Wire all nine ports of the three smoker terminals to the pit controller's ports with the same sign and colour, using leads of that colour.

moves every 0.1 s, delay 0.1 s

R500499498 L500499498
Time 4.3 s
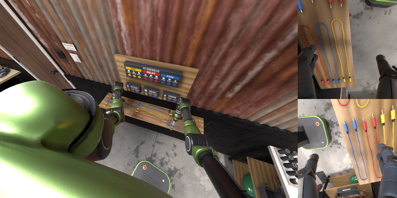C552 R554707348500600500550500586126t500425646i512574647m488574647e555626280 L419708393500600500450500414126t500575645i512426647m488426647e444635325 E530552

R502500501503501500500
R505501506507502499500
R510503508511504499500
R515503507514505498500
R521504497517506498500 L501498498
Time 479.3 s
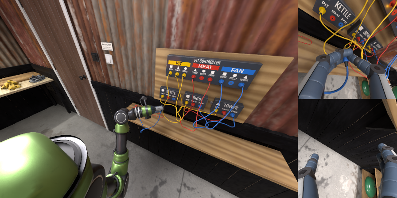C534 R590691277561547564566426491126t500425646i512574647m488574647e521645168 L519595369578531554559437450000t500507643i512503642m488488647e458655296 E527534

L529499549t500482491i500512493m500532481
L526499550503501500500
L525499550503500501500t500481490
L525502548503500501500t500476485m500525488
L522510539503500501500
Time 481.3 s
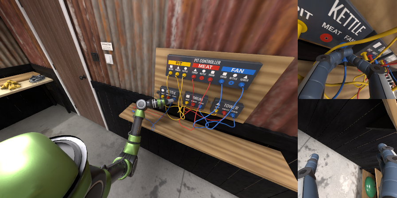C534 R590691277561547564566426491126t500425646i512574647m488574647e521644167 L539605400580528553558440444000t500505642i512503642m488486648e465647311 E527534

L500498499498501501500
L501497500496501502500
L501497501494502503500
L502497501494502503500
L502497501494502503500
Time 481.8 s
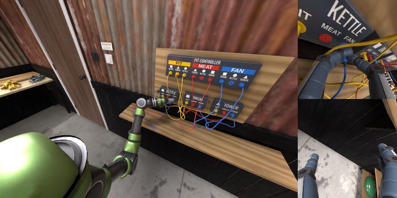C534 R590691277561547564566426491126t500425646i512574647m488574647e521644167 L540604401580533550558439446000t500505642i512503642m488486648e466645313 E527534

L502497501495501503500
L502497501496501502500
L502499502
L502499503
L502499503
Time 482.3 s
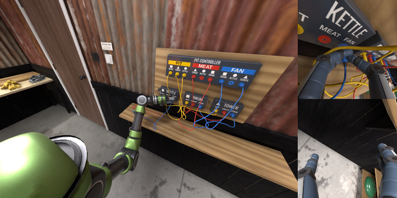C534 R590691277561547564566426491126t500425646i512574647m488574647e520644167 L541604402580538547559437449000t500505642i512503642m488486648e467643316 E527534

L502499503
L502499503
hold
hold
hold
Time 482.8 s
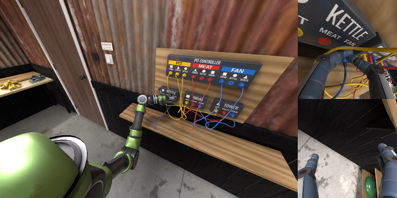C534 R590691277561547564566426491126t500425646i512574647m488574647e521644168 L541604403580538546559437449000t500505641i512503642m488486648e467643318 E527534

hold
L502500503
L502500504
hold
hold
L503500503
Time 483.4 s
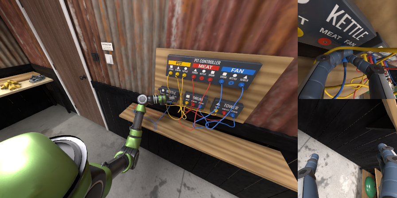C534 R591691277561547564566426491126t500425646i512574647m488574647e521645168 L541604403580538546559437449000t500505641i512503642m488486648e467642318 E527534

hold
hold
L501500500
L500500498
L498500495
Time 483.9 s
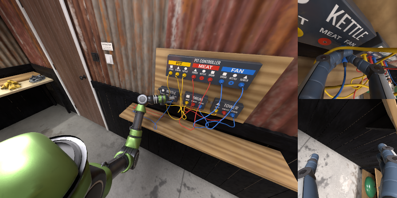C534 R590691277561547564566426491126t500425646i512574647m488574647e521645168 L541604403580538546559437449000t500505641i512503642m488486648e467642318 E527534

L497499493
Lt500481489i500511493m500526487
L498498495t500483490i500509494m500524488
hold
hold
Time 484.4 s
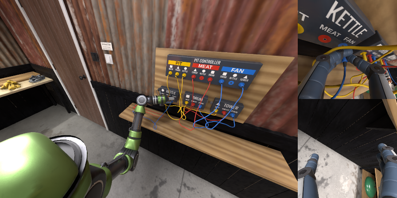C534 R590691276561547564566426491126t500425646i512574647m488574647e521644167 L540604401580538547559438449000t500505641i512502642m488486648e466644316 E527534

hold
L500499499499498500500
L500499499499497501500
L500499499498495501500
L500500499498495501500
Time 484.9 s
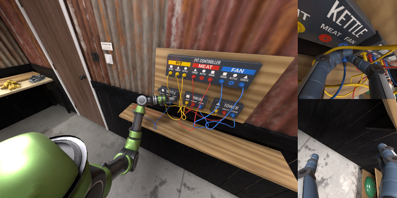C534 R590691276561547564566426491126t500425646i512574647m488574647e521644167 L540604401579538548560437451000t500505641i512502642m488486648e467644315 E527534

L500500499497495501500
L501500500498496501500
L501499501498497501500
L502499502
L502499502
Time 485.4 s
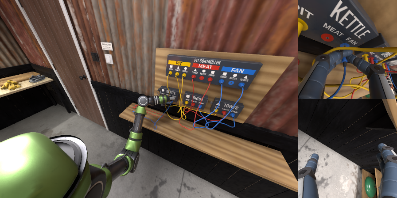C534 R590691277561547564566426491126t500425646i512574647m488574647e520644167 L540604402575542551564437457000t500505641i512502642m488486648e467644315 E527534

L502499503
L502499503
L502499503
hold
Lt500481489i500511494m500525487
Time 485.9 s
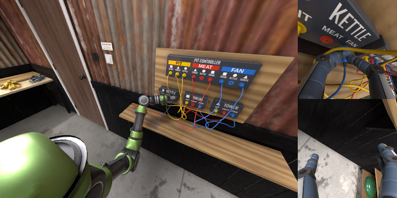C534 R590691277561547564566426491126t500425646i512574647m488574647e521644168 L541604403575542551565437457000t500505641i512502642m488486648e468644316 E527534

Lt500479488i500513493m500528486
hold
hold
L501500502t500476484i500516490m500531483
L503500505t500475483
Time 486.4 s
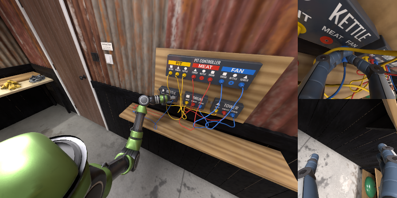C534 R590691277561547564566426491126t500425646i512574647m488574647e521644168 L541604403575542551565437457000t500505641i512503642m488486648e468643316 E527534

L504501506m500532483
L504501506i500516490
L504501506
L504501506
L504500505
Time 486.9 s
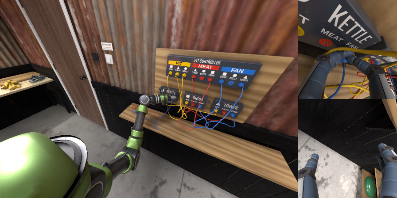C534 R590691277561547564566426491126t500425646i512574647m488574647e521645168 L543604405575542551564437457000t500504640i512503642m488486648e469643317 E527534

hold
L504500505
hold
L503501505
hold
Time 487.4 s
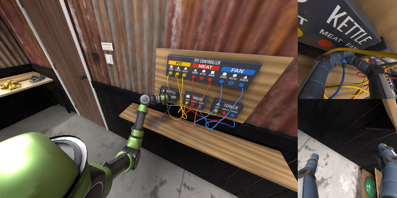C534 R591691277561547564566426491126t500425646i512574647m488574647e521645168 L543604405575542551565437457000t500503639i512504641m488486648e469642318 E527534

hold
L500501500
L499500500
L497500498
L496500497
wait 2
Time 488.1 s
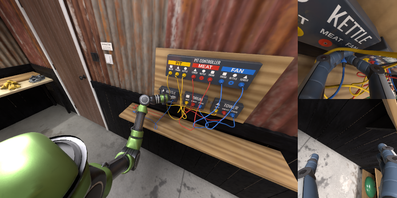C534 R590691277561547564567426491126t500425646i512574647m488574647e520644167 L542604404575542552565437457000t500503640i512504641m488486648e468643316 E527534

hold
hold
L498499497t500479488i500512492m500530484
Lt500492497i500500499m500518491
L497499496t500507504i500486504m500504497
L496499495t500513505i500482505m500499498
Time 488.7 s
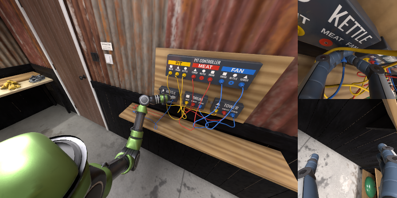C534 R590691276561547564567426491126t500425646i512574647m488574647e520644167 L542604404575541552565437457000t500504641i512502642m488485648e468643316 E527534

L489496489t500514505
L482491482t500511503i500487503
L474487473500500501500t500503501i500491502
L469483465500501502500i500497501
L467481455501503506500
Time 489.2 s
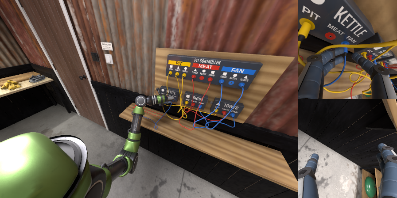C534 R590691276561547564567426491126t500425646i512574647m488574647e520644167 L534601396575542552565437457017t500518646i512483647m488485646e465646313 E527534

L469479447501505511500i500501500
L469478442500506514500t500499500
L468478442500506516500
L460483448499503517500
L451490458499498518500
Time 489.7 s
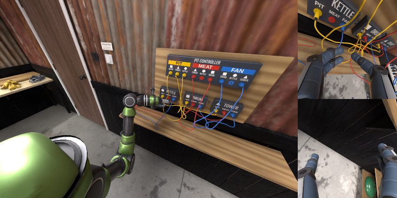C534 R590691277561547564567426491126t500425646i512574647m488574647e521644168 L519592373569555547573451452015t500517646i512484647m488485646e461646314 E527534

L443502478499491517500
L439511497500485515500
L439518513500480512500
L440521521501478511500
L441523524501478510500
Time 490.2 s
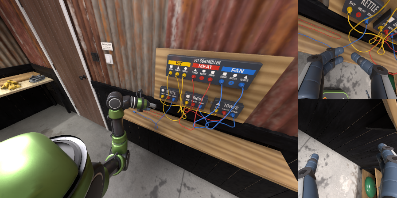C534 R590691277561547564566426491126t500425646i512574647m488574647e521644168 L494597372544567559590467470015t500517646i512484647m488485646e453646314 E527534

L441524525501478510500
L441523525501478509500
L441523525501477509500
L442523525501477510500
L442524525501477510500
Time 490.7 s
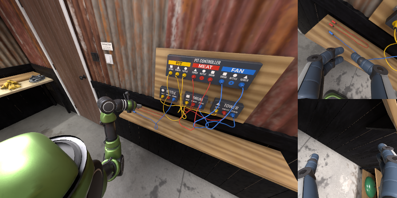C534 R590691277561547564566426491126t500425646i512574647m488574647e521645168 L468608384514571569598480501015t500517646i512484647m488485646e447649308 E527534

L442524526501478510500
L445524526502478510500
L454525528501478511500
L468527529501478512500
L490530531500478513500
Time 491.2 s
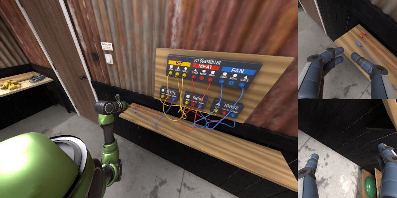C534 R590691277561547564566426491126t500425646i512574647m488574647e521644168 L445619396480570569594495532015t500517646i512484647m488485646e447652303 E527534

L511533533499479514500
L532534534499481515500
L545535535498482516500
L552536535498482516500
L554536535498482516500
